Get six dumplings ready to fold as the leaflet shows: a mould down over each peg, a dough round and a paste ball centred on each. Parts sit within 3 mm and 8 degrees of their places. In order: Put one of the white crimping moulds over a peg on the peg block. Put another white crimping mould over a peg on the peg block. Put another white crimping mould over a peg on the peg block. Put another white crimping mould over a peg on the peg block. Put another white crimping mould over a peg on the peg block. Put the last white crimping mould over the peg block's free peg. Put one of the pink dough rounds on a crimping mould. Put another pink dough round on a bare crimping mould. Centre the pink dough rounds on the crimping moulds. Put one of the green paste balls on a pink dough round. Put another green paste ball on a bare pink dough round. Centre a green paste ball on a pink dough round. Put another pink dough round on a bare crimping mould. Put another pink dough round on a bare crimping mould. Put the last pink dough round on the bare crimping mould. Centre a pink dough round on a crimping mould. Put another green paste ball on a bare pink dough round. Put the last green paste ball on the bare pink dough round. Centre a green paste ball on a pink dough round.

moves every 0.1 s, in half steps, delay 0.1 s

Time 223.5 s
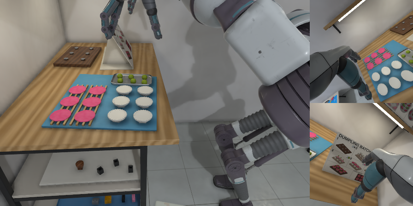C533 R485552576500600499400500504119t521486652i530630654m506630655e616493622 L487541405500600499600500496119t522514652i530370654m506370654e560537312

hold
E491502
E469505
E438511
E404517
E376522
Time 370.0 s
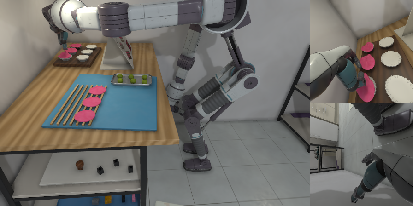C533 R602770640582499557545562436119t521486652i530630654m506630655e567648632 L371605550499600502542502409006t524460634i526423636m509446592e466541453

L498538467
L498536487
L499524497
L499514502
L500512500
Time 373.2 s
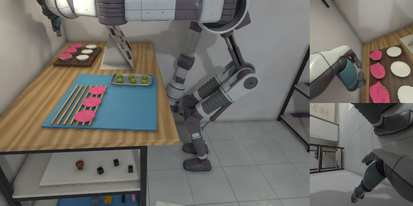C533 R602770640582499557545562436119t521486652i530630654m506630655e567648633 L364587556500600502542502409005t524460634i526423636m509446592e462532463

hold
L505512491
L511526481
L519544467
L525554457
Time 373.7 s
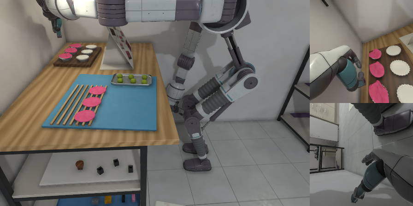C533 R602770640582500557545562436119t521486652i530630654m506630655e567648633 L365589555499600501542502409005t524460634i526423636m509446592e463534461

L528566451e521526447
L529572454e522526450
L521568468
L510558483
L503540495
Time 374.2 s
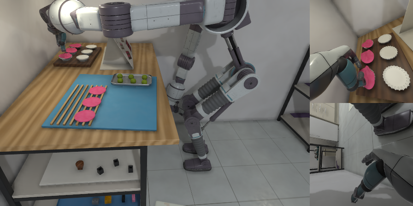C533 R602770640582499557545562436119t521486652i530630654m506630655e567648633 L372607544499600502542502409005t524460634i526423636m509446592e468541448

L501524498
L502514501
L500510500
L499510497t500501500
L498510492
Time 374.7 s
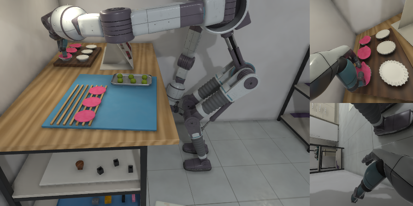C533 R602770640582500557544562436119t521486652i530630654m506630655e567648633 L373613543499600502542502409005t524460633i526423635m509446592e468545448

L497510489
L496508486
L498508487
L498508487t499502501
hold
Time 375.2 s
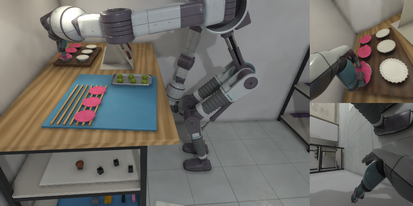C533 R602770640582500557544562436119t521486652i530630654m506630655e567648633 L372613541499600502542502409005t525460633i527423635m509446592e469545447

hold
hold
L499500495
L499490495
L499482497e498482499
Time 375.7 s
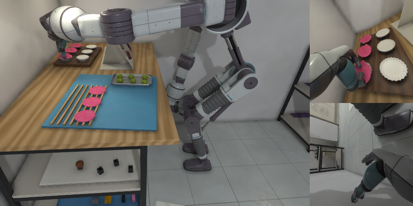C533 R602770640582499557545562436119t521486652i530630654m506630655e567648633 L372613540499600502542502409006t524461633i526423636m509446592e469545447

L501476503
L501468519t500499500
L501470538
L501478567
L501490586e476488553
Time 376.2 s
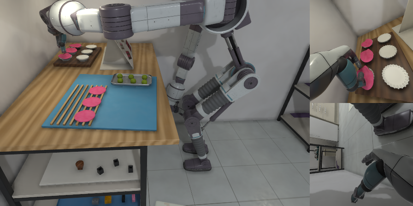C533 R602770640582499557545562436119t521486652i530630654m506630655e567648632 L372606545499600502542502409006t524461634i526423636m509446592e468541448

L501502595e476490562
L499508590e478498561
L502526565
L502538536
L499534513
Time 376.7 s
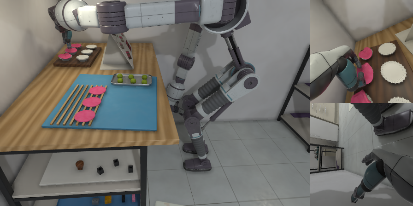C533 R602770640582500557544562436119t521486652i530630654m506630655e567648633 L372609567500600501542501409006t524460634i526423636m509446592e462541463

L498522503
L500514500
L503512499
L500510496
L500510493
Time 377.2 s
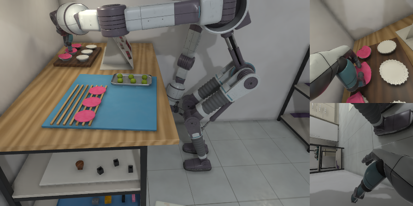C533 R602770640582500557544562436119t521486652i530630654m506630655e567648633 L372613567499600502542502409005t524460633i526423635m509446592e462544465

L500510488
L498510487
L499508490t501501500
hold
Lt500502501
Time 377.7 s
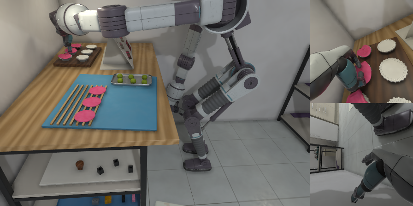C533 R602770640582500557544562436119t521486652i530630654m506630655e567648633 L372613566499600502542502409004t525459633i527423635m509446592e462545464

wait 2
L500500496
L500492496t499502501
L499482497i499500500e499482497
L501476503
L501468519t500499500i500500499
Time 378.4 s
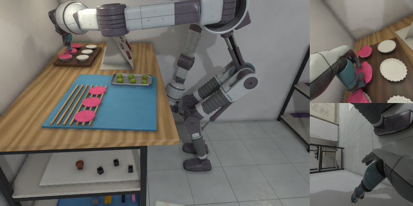C533 R602770640582499557545562436119t521486652i530630654m506630655e567648633 L372611565499600502542502409006t524461634i526423636m509446592e462543463

L499468538
L497476565
L497494586e482492571
L496504595i500500501e484494581
L497508590e486500580
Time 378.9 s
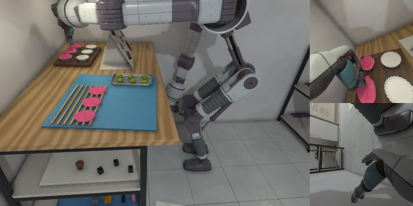C533 R602770640583499556544562436119t521486652i530630654m506630655e567648633 L371605581500600502542502409005t524460634i526423635m509446592e459540473

L499524566
L500538537
L499536513
L498522503
L500514500
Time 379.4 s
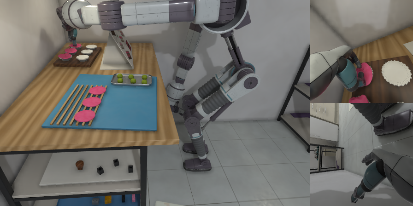C533 R602770640582499557545562436119t521486652i530630654m506630655e567648632 L370612593499600502542502409005t524460634i526423636m509446592e457543487

L502512501
L502510497
L505510491
L506510490
L507510488
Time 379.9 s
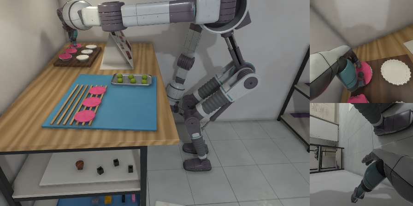C533 R602770640582500557544562436119t521486652i530630654m506630655e567648632 L371613593499600502542502409005t524459633i526423635m509446592e457544487

L507510488t501502500i500501500
L507510488
L505510491
Lt500502501
hold
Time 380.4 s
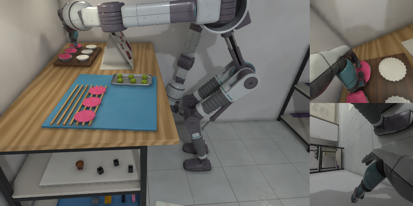C533 R602770640582500557544562436119t521486652i530630654m506630655e567648632 L372613591499600502542503409005t525460632i526423635m509446592e458544483

hold
L500500496i500501501
L500490496t500502502
L501482498e497482498
Re504500505 L500472500t499500500
L498454499t500499499
L493436496
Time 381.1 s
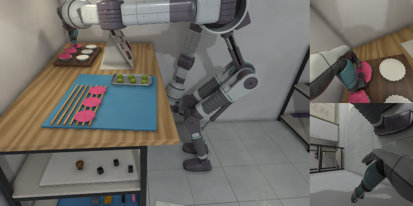C533 R602770640582500557545562436119t521486652i530630654m506630655e567648633 L372610590499600502542502409007t524462634i526424636m509446592e458541483

L484422491i500499500
L472412489e499458509
L467426486
L463454484
L470482488
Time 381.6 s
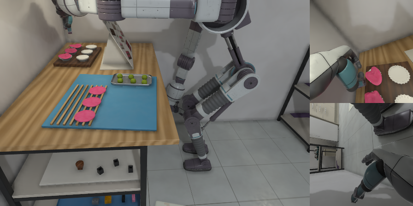C533 R602770640582499557545562436119t521486652i530630654m506630655e567648632 L368591588499600502542502409006t524461633i526423636m509446592e457532484

L477494492
hold
L498500499
hold
hold
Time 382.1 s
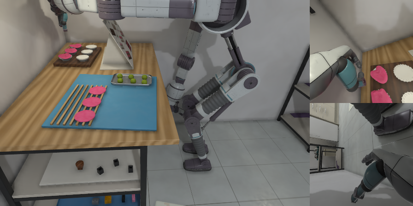C533 R602770640582499557545562436119t521486652i530630654m506630655e567648632 L362587586499600502542502409006t524461633i526423636m509446592e457532487

L499502481
L501502459
L502500432e510496439
Re502500504 L504498417e511496428
L503498410e515500426
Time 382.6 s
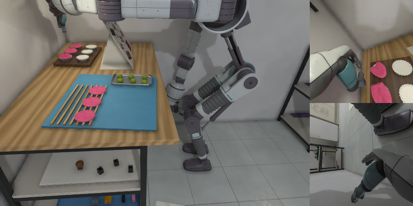C533 R602770640582499557545562436119t521486652i530630654m506630655e567648632 L363588578499600502542502409006t524461633i526423636m509446592e458532480

L503502414e516504433
L501500429
L502502448
L502500473
hold
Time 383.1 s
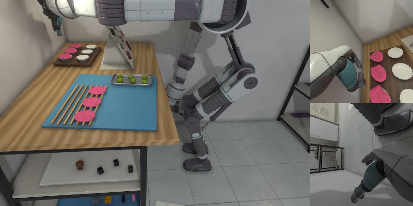C533 R602770640582499557545562436119t521486652i530630654m506630655e567648632 L364587558499600502542502409006t524461633i526423636m509446592e462533464

hold
hold
L503508515
L509518533
L515530555e492506526
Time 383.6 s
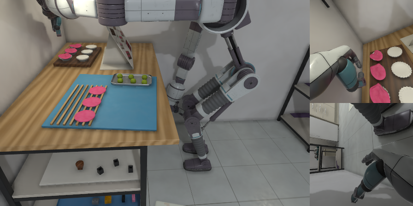C533 R602770640582499557545562436119t521486652i530630654m506630655e567648632 L364588558499600502542502409006t524461633i526423636m509446592e462533464

L517536570e489506535
Re500500500 L521542584e488512544
L523546589e490518550
L522550591e489520556
Re499500502 L521556584e492524553
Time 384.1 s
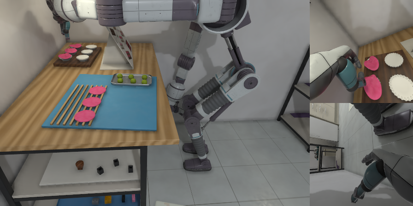C533 R602770640582500557544562436119t521486652i530630654m506630655e567648632 L368597574500600502542502409006t524461633i526423636m509446592e459536474

L516556560e496526539
L510550536e500524523
Re502500501 L505542512
L501530503
L498516499
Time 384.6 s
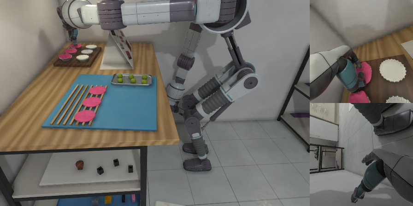C533 R602770640583499556544562436119t521486652i530630654m506630655e567648632 L372611591500600502542502409006t524461633i526423636m509446592e458543484

L500510500
L499510502
L497510505
L494510506
L494510506t500499501
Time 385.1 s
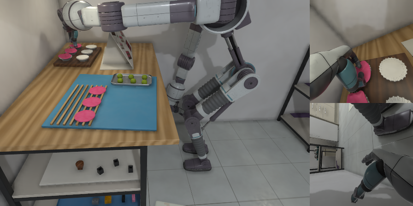C533 R602770640582500557544562436119t521486652i530630654m506630655e567648632 L372613591499600502542502409006t524461633i527424635m509446592e458544484

hold
hold
hold
L497502501i499498501
L499492502
L499484502t499499500
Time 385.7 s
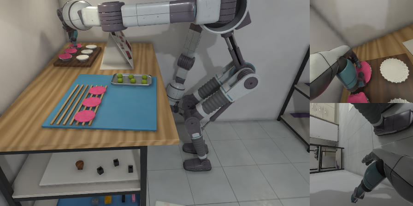C533 R602770640582500557544562436119t521486652i530630654m506630655e567648632 L371613591499600502542502409005t524461633i527424635m509446592e458544486

L497474498
L482466487i500501500
L468466472t500501500e498482503
L470480444
L485494418
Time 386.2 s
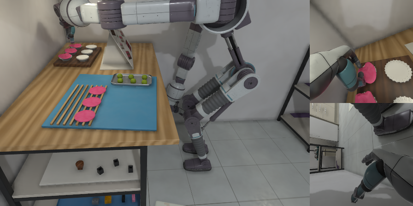C533 R602770640582500557544562436119t521486652i530630654m506630655e567648633 L368606589499600502542502409005t524460633i526423636m509446592e457541486

L512502403
L532504408e521496399
L534520432e521500420
L523536460e515512453
L511540485
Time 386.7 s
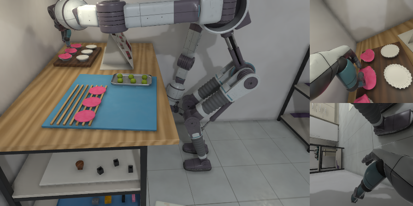C533 R602769640582499557545562436119t521486652i530630654m506630655e567648632 L371607567498600502542503409006t524461634i526423636m509446592e462541465

L499526497
L500516500
L500512500
L499512502t501500500
L497510505
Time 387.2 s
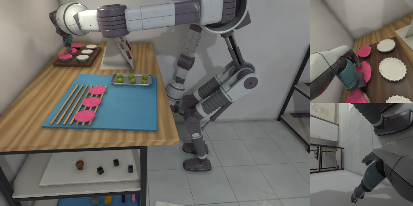C533 R602770640582499557544562436119t521486652i530630654m506630655e567648632 L372613565499600502542502409005t524460633i526423635m509446592e462544463

L498510508i500499500
L498510508
hold
hold
hold
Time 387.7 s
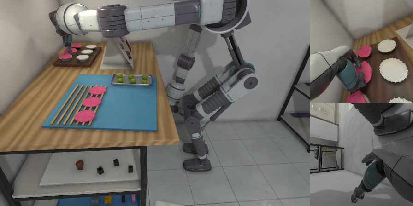C533 R602770640582500557544562436119t521486652i530630654m506630655e567648632 L372613566499600502542502409006t524461633i527424635m509446592e462544465

L500500504t500499501i499498502
L500492504
L498482503
L500470500
L499452497i500501499e498470496
L495436493e499462495
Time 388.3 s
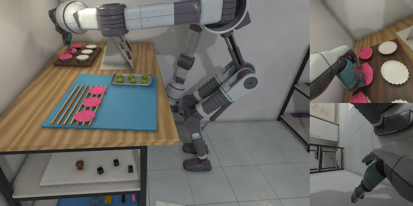C533 R602770640582499557545562436119t521486652i530630654m506630655e567648632 L371609567499600502542502409006t524460634i526422636m509446592e462543465

L486418480e500458493
L479412472e501460494
L473428463
L471456462
L478484471
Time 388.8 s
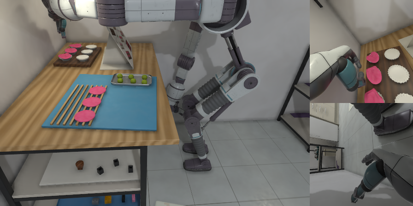C533 R602770640583499556544562436119t521486652i530630654m506630655e567648632 L367590561499600502542502409005t524460634i526423636m509446592e462533463

L485496482
L493500492
hold
hold
hold
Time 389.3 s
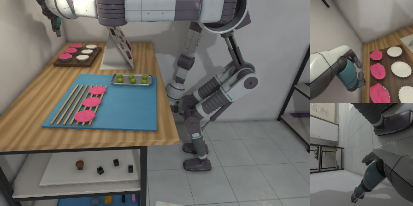C533 R602770640582499557545562436119t521486652i530630654m506630655e567648632 L364587557499600502542502409005t524460634i526423636m509446592e462533463

hold
Lt500504504i500496505m499500505
Lt500518516i498480517m499498524
Lt501538519i500462519m497473550
Lt497542513i504456510m500433553
Lt498533502i507471500m501437533
Lt498517498i508488498m503459509
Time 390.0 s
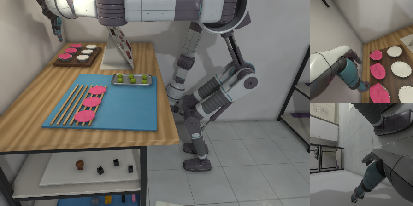C533 R602770640582499557545562436119t521486652i530630654m506630655e567648632 L364587557499600502542502409076t524496654i526383656m506417646e462533463

Lt499508498i505497499m502480500
hold
hold
L514502487t500498501i500500499m500502500
L531506474t500495502i500503500m500507500
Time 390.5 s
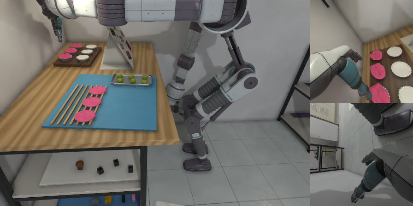C533 R602770640582499557545562436119t521486652i530630654m506630655e567648632 L364587557499600502542502409119t521514652i534374655m509370655e462533463

L548508456t500492501i500505499m500510500e527496428
L561510445t500490501i500505499m500510500e535494414
L574510436t500490500m500510500e543498405
L581516431t500490500i500505499m500511500e553502399
L585514429t500490500i501508499m500511500e560502400
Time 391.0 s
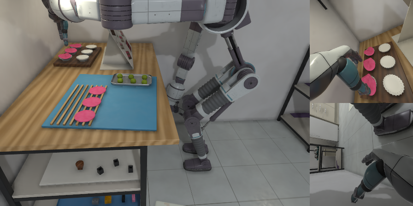C533 R602770640582499557545562436119t521486652i530630654m506630655e567648632 L376589547499600502542502409101t522503653i533383655m509381655e470532444

Re501500503 L586514427t500490500i501509500m500511500e561502406
L584516426t500489500i500510500m500511500e564504412
L585516429499500497500t500490500i500510500m500511500e570504414
L585514429499496497500t500491500i500511500m500511500e571500421
Re500500500 L583516428499490497500t500491500i500511500m500510500e578500420
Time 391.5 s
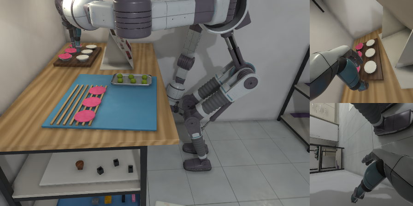C533 R602770640582499557545562436119t521486652i530630654m506630655e567648633 L401594526498600502542502409066t522485653i534398655m509401655e487533419

L583514428499484497500t500491500i500511500m500510500e586498423
Re498500496 L585516429499480497500t500491500i500511500m500505500e590498427
L585516429499480497500t500491500i500506500m500505500e592500433
L585516429499480497500t500497500i500504500e597502436
L583514428498478499500t500496500e600500442
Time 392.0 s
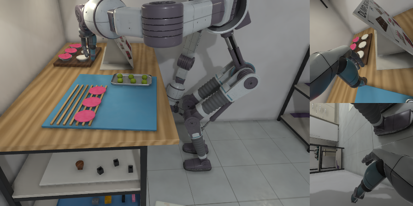C533 R602770640582499557545562436119t521486652i530630654m506630655e567648632 L424598507499600501555502417037t522472654i534414655m509414655e511533399

L583516428498478499500t500498499i500503499m500502499e604504447
L583514428499480497500t500499500i500501500m500501500e609504452
L585516429499480497500t500499500
L584516431499478497500
L581516431499478497500
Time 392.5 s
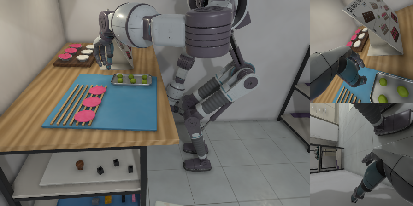C533 R602770640582499557545562436119t521486652i530630654m506630655e567648632 L444601490499600501569501428032t522469653i534417655m509417654e540533385

L568514442498482499500
L553514456498488499500
L531512474
L514510487
L503508495
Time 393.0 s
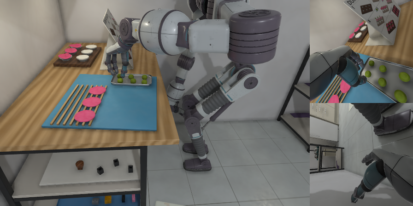C533 R602770640582499557545562436119t521486652i530630654m506630655e567648632 L463605475499600500580501440031t522468653i534417655m509417655e564534380

L501504498
hold
hold
L503516511
L505534519
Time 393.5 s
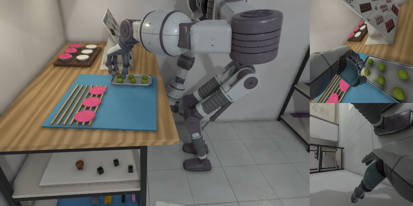C533 R602770640582499557545562436119t521486652i530630654m506630655e567648632 L464606475500600500580500439031t522468653i534417655m509417655e565534380

L503540515
L500532504t500498500i500501500m500501500
L500522500t500496499i500503499m500502499
L500514500t499499500i500501500m500501500
L500508500
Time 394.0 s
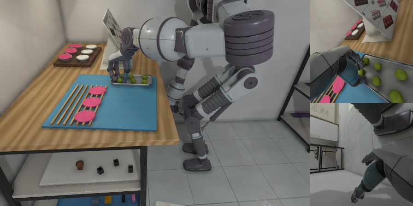C533 R602770640582499557544562436119t521486652i530630654m506630655e567648632 L464614478500600500580500439027t522465653i534418654m509418654e562535381

hold
Lt499500500i500501500m500502500
Lt500496500i500505500m500505500
hold
hold
Lt500496499m500502499
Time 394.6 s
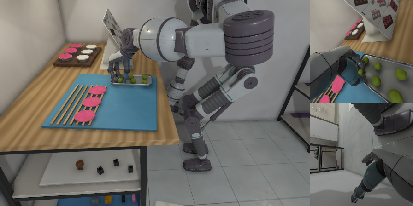C533 R602770640582500557545562436119t521486652i530630654m506630655e567648632 L464615478500600500580500439021t522464653i534422655m509422655e561535381

Li500501499m500502499
hold
L501496498
L501488498
L500476500
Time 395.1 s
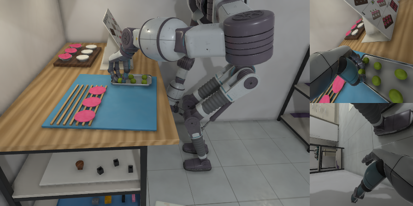C533 R602770640582499557545562436119t521486652i530630654m506630655e567648632 L464614477500600500580500439018t522461653i534423654m509423654e561535381

L499470502
L500480500
L500494500
hold
hold
